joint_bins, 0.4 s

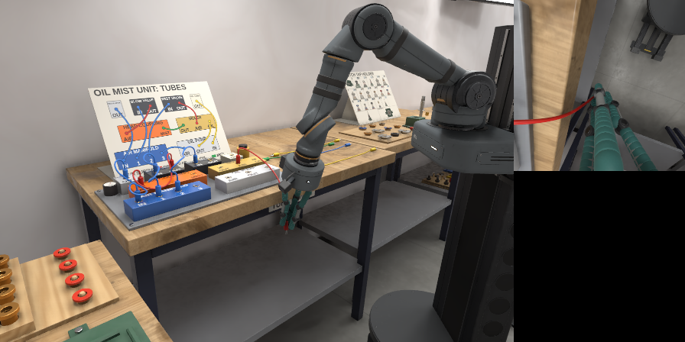R joints -63 54 53 110 -62 16 138, 535 141 737, 19 -18 -97, -96 -23 -14, 15. Torso joints 715. Base. Camera 566 995 1184, 6 -94 -33, -100 -7 0

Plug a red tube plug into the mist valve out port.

131 123 122 132 133 130 124 0 128 128 128 128
